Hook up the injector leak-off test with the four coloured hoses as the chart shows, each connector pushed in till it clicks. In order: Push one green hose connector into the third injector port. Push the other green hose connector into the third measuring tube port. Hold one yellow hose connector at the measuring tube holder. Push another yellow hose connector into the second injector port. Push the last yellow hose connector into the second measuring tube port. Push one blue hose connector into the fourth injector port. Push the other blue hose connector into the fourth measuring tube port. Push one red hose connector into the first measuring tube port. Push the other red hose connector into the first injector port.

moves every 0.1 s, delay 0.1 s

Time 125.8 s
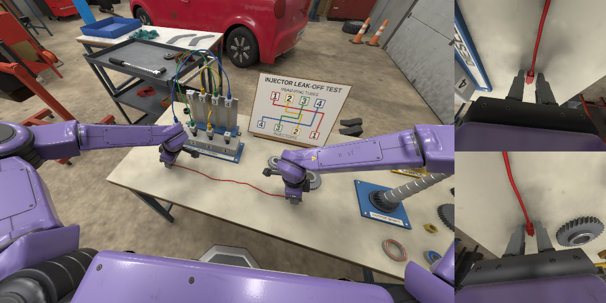C553 R565645304532594490530500595026e604539279 L438645344465593511471500404026e393560296

R500500500500500500474 L500500500500500500474
hold
hold
R500500500
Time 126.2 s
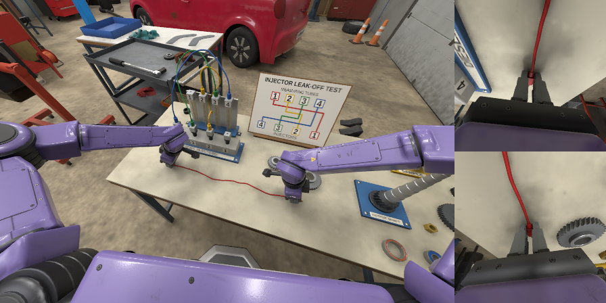C553 R565645304532594490530500595014e604539279 L438646343465593510471500404014e393560296

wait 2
R496485504505503502500 L502482502503499495500
R491470508511505504500 L503465504505497490500
R487457512516507506500 L504450505508495484500
R485453513519508508500 L504445504508493482500
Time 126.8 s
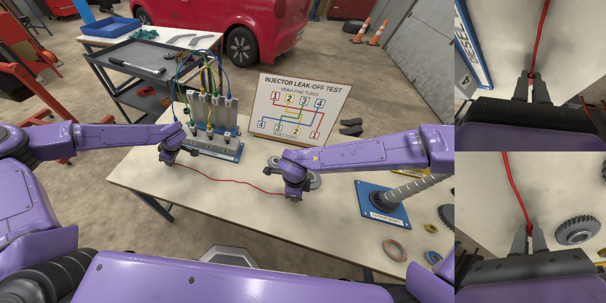C553 R564642305530595493532496595014e605537276 L439641344469594512472503404014e391559293

R484453515519509509500 L504444506508492480500
R483454518520509510500 L504445508508492480500
R481456519519509511500 L503446511507492479500
R478457520519509512500 L502446513507493479500
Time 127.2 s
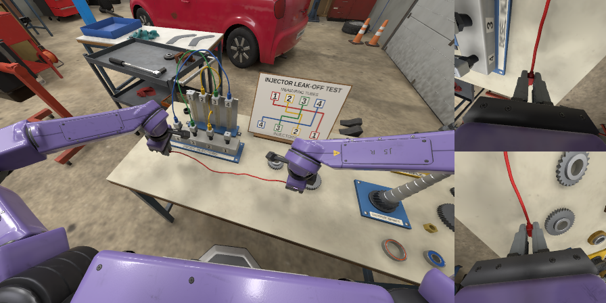C553 R558625311520597514544478587014e612532264 L440621346491597521484519403014e380558281

R475459521519509512500 L500447516506493479500
R473461522519509513500 L499448520506493479500
R471465524518509514500 L497451525505493478500
R469469524518509515500 L496453529504493478500
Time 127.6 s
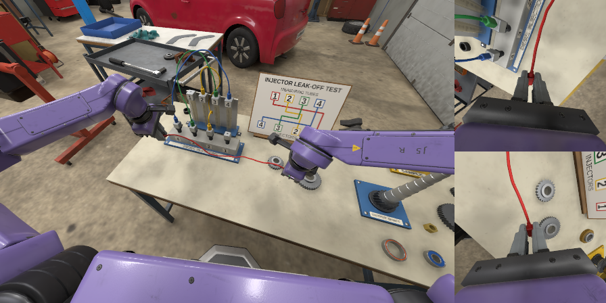C553 R550611318509594534556467576014e614531259 L440604352512595528497528404014e377559275

R468474525517508515500 L494457534504493478500
R466478525517508516500 L493460537503493478500
R465482526516507516500 L491465542503493477500
R463485526516507517500 L490468545502494477500
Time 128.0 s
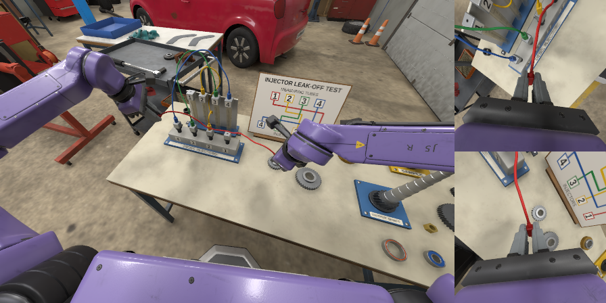C553 R540602326498586551569464563014e612531262 L439590363533589533512530405014e377559276

R463489527516506518500 L489472547502494477500e509502517
R463492528516506518500 L489475548501494477500
R463494528516505519500 L491479550501494477500
R464496528515505519500 L495482551501495477500
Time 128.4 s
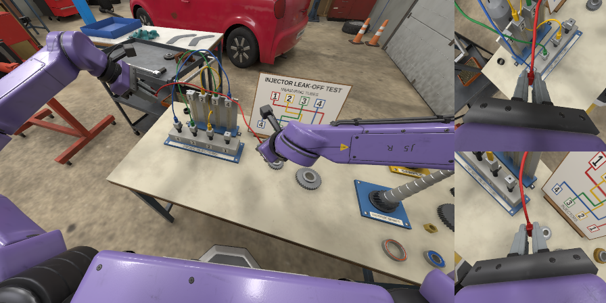C553 R528599335487574566580469551014e608532269 L435580378552577536526526407014e381559282

R464498529514504520500 L503488551500496477500
R466501531514504520500 L512495550499496477500
R468505533514503521500 L523504546498496477500
R470508534514503521500 L531511540498497477500
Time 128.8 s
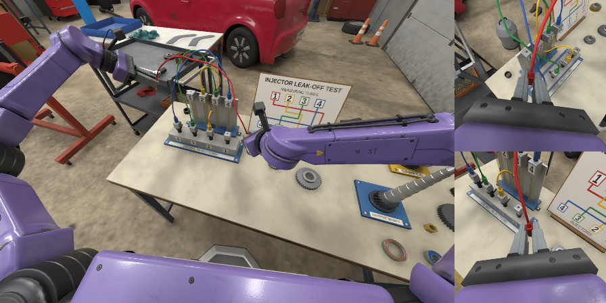C553 R516598345476559577588480543014e603537278 L436576394569562538536517408014e390561293

R474512533512502519500 L536516531498497479500
R478514530510501517500 L536518523498498481500
R483515527508501513500 L533518517498499485500
R487516524507500510500 L530517514499499489500
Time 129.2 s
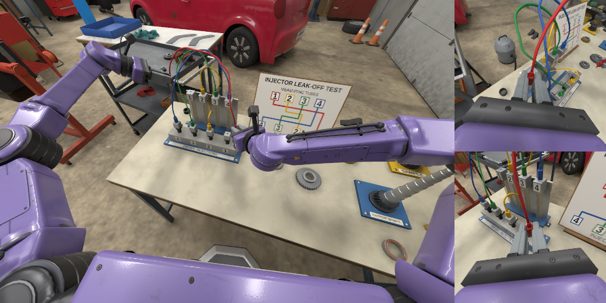C553 R508601354468544584592492539014e600545285 L446580404579547539541507409014e396565299

R490516522505500507500 L528515512499500492500
R492516520504500506500 L525514511500500494500
R492515518 L523513510500500496500
R493514516 L520511508
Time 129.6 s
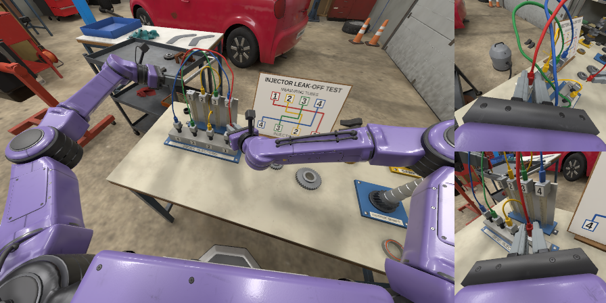C553 R504607363464535587592500538014e597556292 L456586409584538538541501409014e402571305

R496509511 L514507505
R498505505
hold
hold
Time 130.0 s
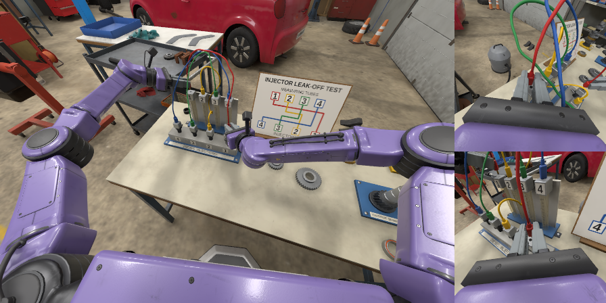C553 R502610366464534587592500538014e595558293 L460588411584537539542500409014e404572306

R500500500
L500500500
hold
hold
R498499497 L501500497500500499500
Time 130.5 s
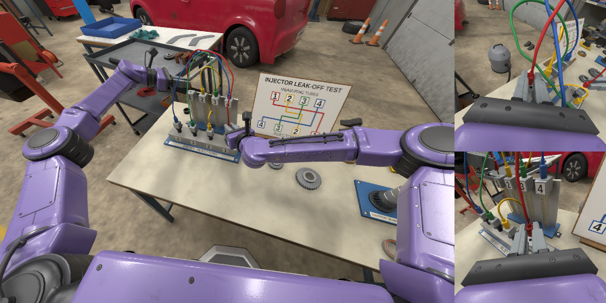C553 R502610366464534587592500538014e595558293 L460588411584537539542500409014e404572306

R497500494501500501500 L502500494
R496502494 L502503494
R498505496 L501505496
R499508499 L501508498
